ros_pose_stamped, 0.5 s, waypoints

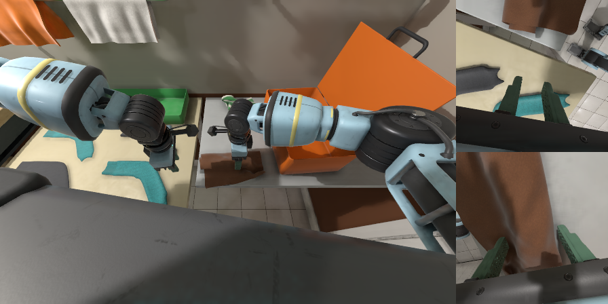R 478 25 810, 0 -1 -100, 98 19 -1, 76. L 381 216 880, 6 2 -100, -95 -29 -6, 31. Base. Head 9 57. Camera 178 11 1308, 53 9 -84, 16 -99 0
right_pose: {position: {x: 0.4775, y: 0.0252, z: 0.8097}, orientation: {x: 0.636, y: 0.772, z: -0.005, w: 0.002}}
right_gripper: {position: 0.0759}
left_pose: {position: {x: 0.3807, y: 0.2164, z: 0.8800}, orientation: {x: -0.804, y: 0.594, z: -0.018, w: 0.023}}
left_gripper: {position: 0.0310}
base: {forward: 0.0000, left: 0.0000, turn_left: 0.000}
head: {pan: 0.162, tilt: 0.999}

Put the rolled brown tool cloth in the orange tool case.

right_pose: {position: {x: 0.4775, y: 0.0253, z: 0.7959}, orientation: {x: 0.636, y: 0.771, z: -0.005, w: 0.002}}
head: {pan: 0.161, tilt: 0.999}
